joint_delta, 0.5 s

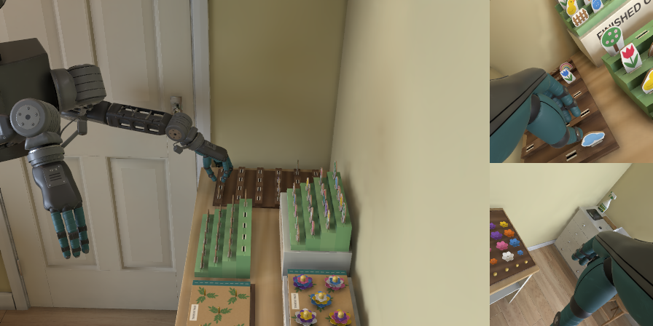R joints 99 6 -76 74 -120 91 -116, 611 69 463, 0 0 -100, 100 0 0, 96, tips 15 -12 123, 21 106 124, 4 106 125, -13 107 122. L joints -59 -2 61 125 35 -44 17, 72 639 98, 6 11 -99, -52 -85 -13, 15, tips 15 -31 125, 24 -62 126, 6 -62 125, -10 -40 66. Torso joints 506. Base. Camera 1518 -62 1151, -74 41 -53, 48 88 1

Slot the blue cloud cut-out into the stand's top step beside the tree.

R499500500501499500501500 L504499495489503509493500t500500500i500500500m500499501r500500500 T501 B500500500
